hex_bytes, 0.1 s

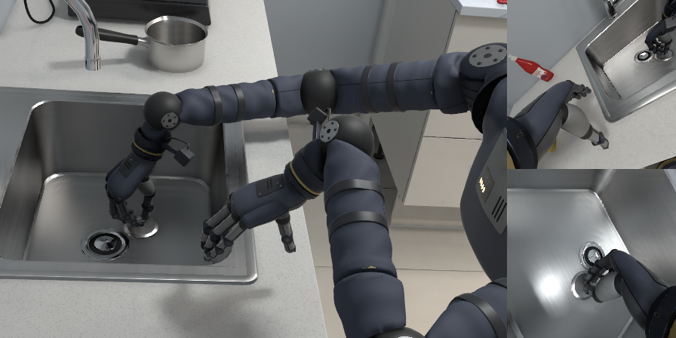R -124 931 1105, 20 97 13, -81 24 -54, 7, tips 15 33 124, 21 54 124, 4 56 124, -12 53 122, -27 55 110. L 70 721 815, 0 100 0, 100 0 7, 96, tips 15 12 123, 21 -106 124, 4 -106 125, -13 -107 122, -28 -104 102. Camera 965, 6 58 81, 99 -10 0

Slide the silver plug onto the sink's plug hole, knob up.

8188C07CF800800800FFF800800800800800800800800800800800800800800800800800800800800800000800800800800800800800800800800800800800800800
